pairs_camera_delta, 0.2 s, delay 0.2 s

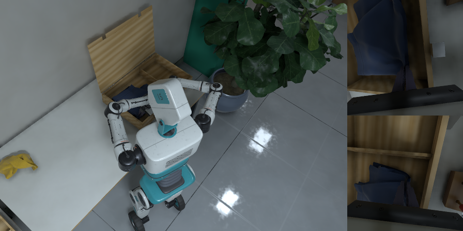R -100 -138 2129, -36 37 86, 70 71 -1, 7. L -236 -8 2013, -36 37 86, 70 72 -2, 5. Base. Camera 2528, 13 -56 -82

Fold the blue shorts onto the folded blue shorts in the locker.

R: position x=+0 y=+1 z=+1 rotation rx=-0.2 ry=+0.2 rz=-0.2 grip=+21 | L: position x=+0 y=+1 z=+1 rotation rx=-0.1 ry=+0.0 rz=+0.0 grip=+23 | base forward=+0 left=+0 turn_left=+0.0
